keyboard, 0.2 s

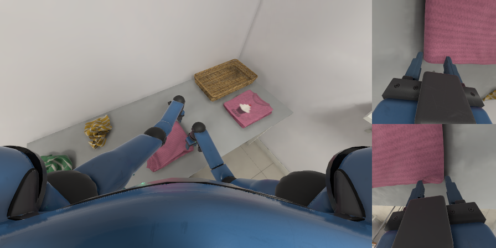R 35 825 300, -15 98 -9, 86 18 48, 52. L -76 825 494, -15 99 -8, -86 -17 -49, 52. Base. Head 0 60. Camera 1682, 0 87 50, 100 0 0

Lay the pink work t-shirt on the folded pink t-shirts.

R> f16 L> f17
